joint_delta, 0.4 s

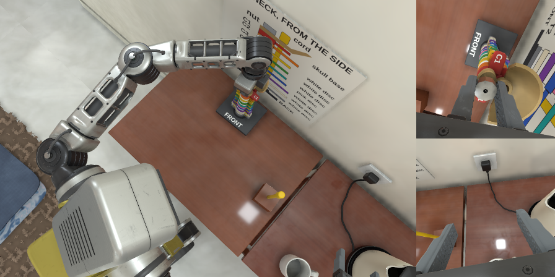R joints 120 91 -93 107 -83 73 1, 451 -415 357, 65 20 -73, 30 -96 0, 80. L joints 100 15 -89 55 96 -98 -31, 566 110 265, 0 0 -100, 95 31 0, 25. Torso joints 422. Base. Camera 253 -97 1117, 14 18 -97, 79 -61 0

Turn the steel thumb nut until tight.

R499501499500500499499500 L495495512492490492065490 B500500500
